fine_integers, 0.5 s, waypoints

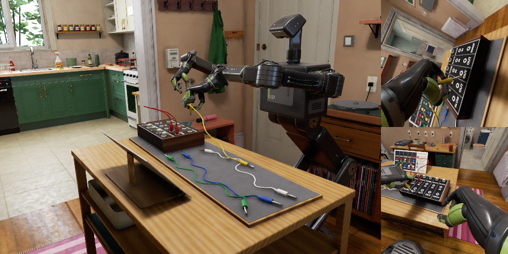R 408 -373 198, -1 58 -81, 100 1 -1, 13, tips 15 27 125, 15 66 125, 6 44 74, -10 40 66, -22 39 59. L 503 -145 149, 43 19 -88, -75 62 -23, 2, tips 18 -34 106, 19 -57 108, 6 -45 62, -10 -43 56, -22 -42 50. Base. Camera 1173 1041 450, -47 -84 -27, -87 50 -3
40827,-37346,19812,-18600,-18636,-5860,1269,1526,2718,12455,1545,6597,12500,634,4377,7408,-991,4027,6575,-2156,3932,5943,50327,-14476,14920,-11937,23688,-333,241,1784,-3368,10639,1869,-5705,10816,649,-4512,6243,-991,-4315,5568,-2183,-4193,5047,0,0,0

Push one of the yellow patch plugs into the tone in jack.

40833,-37339,19810,-18599,-18639,-5877,1279,1552,2726,12415,1529,6637,12505,643,4373,7320,-995,4030,6586,-2092,3921,5881,56732,-18018,15943,-7932,22250,1346,39,1845,-4425,10086,2043,-4526,10150,647,-4513,6231,-1002,-4343,5550,-2133,-4148,5074,9,12,-2
